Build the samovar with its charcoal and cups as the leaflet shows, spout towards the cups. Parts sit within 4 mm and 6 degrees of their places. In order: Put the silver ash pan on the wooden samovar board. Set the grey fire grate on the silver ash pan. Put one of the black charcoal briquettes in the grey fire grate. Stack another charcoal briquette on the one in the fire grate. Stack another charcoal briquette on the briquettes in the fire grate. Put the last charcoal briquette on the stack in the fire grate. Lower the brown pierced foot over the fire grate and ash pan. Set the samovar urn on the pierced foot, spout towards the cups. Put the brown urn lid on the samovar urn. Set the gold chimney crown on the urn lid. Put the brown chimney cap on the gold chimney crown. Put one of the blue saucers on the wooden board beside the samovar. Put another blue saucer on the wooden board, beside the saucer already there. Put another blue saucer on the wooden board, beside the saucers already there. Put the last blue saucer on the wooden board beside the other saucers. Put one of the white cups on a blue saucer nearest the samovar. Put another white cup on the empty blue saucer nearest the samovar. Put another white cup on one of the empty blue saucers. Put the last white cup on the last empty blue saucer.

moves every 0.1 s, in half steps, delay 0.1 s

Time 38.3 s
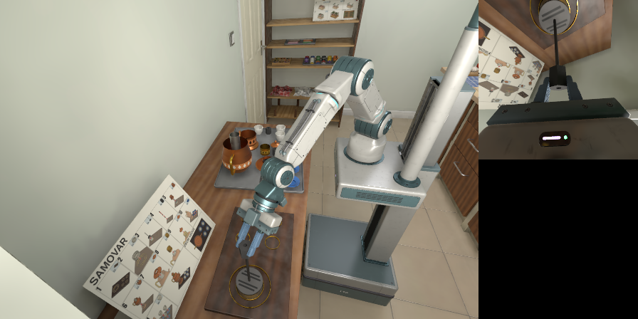C538 R488653339456576453573500432031e572564418

R500566500
R500572502
R500572502
R502574500
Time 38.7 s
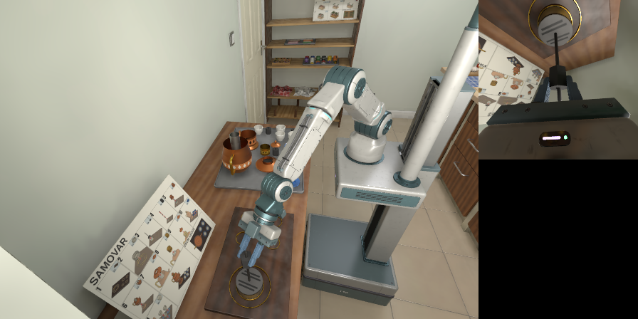C538 R488667339456576453573500432031e567570416

R502572500
R500570500
R498566502
R500556502
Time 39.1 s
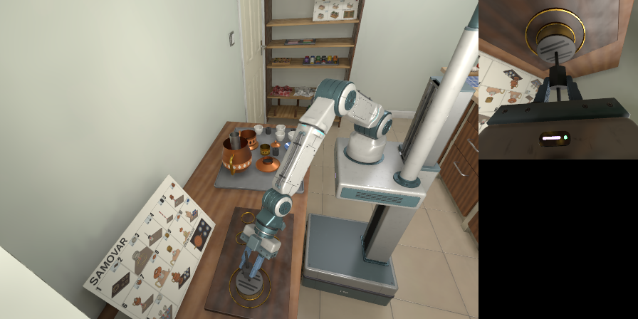C538 R488682339456576453573500432031e561577414

R502542500
R500528500
R500520500
R500510502
